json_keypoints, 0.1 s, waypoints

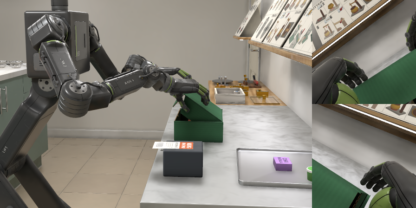R 538 -94 137, 35 42 -84, 87 19 46, 51, tips 13 13 124, 21 79 125, 4 79 125, -12 80 122, -28 82 110. L 484 66 161, 56 -8 -82, -82 3 -57, 47, tips 15 -17 124, 21 -78 125, 4 -78 125, -12 -78 121, -28 -80 109. Base. Camera 572 -1745 415, -10 98 -17, 99 11 0
{"right": {"points": [495.9, -143.9, 238.1, 506.7, -100.4, 121.2, 568.6, -86.7, 153.8], "thumb": [12.8, 12.7, 124.3], "index": [21.0, 78.6, 125.4], "middle": [4.1, 79.4, 125.2], "ring": [-12.4, 79.8, 122.0], "little": [-27.8, 81.9, 109.6]}, "left": {"points": [416.7, 75.8, 259.9, 457.0, 66.7, 142.4, 511.7, 64.8, 180.2], "thumb": [15.5, -16.7, 124.4], "index": [21.2, -78.0, 125.4], "middle": [3.7, -78.3, 125.2], "ring": [-12.4, -78.4, 121.3], "little": [-27.9, -80.3, 109.2]}, "base": [0.0, 0.0, 0.000]}

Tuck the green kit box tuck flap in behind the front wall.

{"right": {"points": [495.1, -154.2, 243.8, 505.3, -109.8, 127.2, 567.6, -96.8, 159.5], "thumb": [15.9, 12.7, 124.3], "index": [21.0, 79.4, 125.4], "middle": [4.2, 78.9, 125.1], "ring": [-12.3, 80.1, 122.0], "little": [-27.9, 82.1, 109.6]}, "left": {"points": [421.6, 77.9, 242.9, 461.3, 68.4, 125.1, 516.9, 64.9, 163.6], "thumb": [15.4, -14.3, 124.3], "index": [21.1, -77.5, 125.5], "middle": [3.8, -77.3, 125.2], "ring": [-12.4, -78.5, 121.4], "little": [-27.8, -80.4, 109.2]}, "base": [-0.3, 0.3, -0.001]}
